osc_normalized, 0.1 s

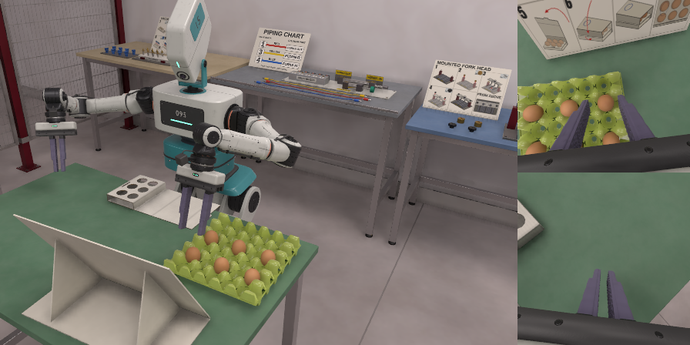R 475 -304 890, 30 25 -92, 65 -76 0, 13. L 582 364 930, 32 1 -95, 1 -100 0, 52. Base. Camera 1400 988 1613, -79 -41 -45, -48 88 4

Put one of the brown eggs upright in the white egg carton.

[0.000, 0.000, 0.000, 0.000, 0.000, 0.000, 0.80, -0.006, -0.001, -0.069, 0.000, 0.000, 0.000, 0.23, 0.003, 0.000, 0.000]
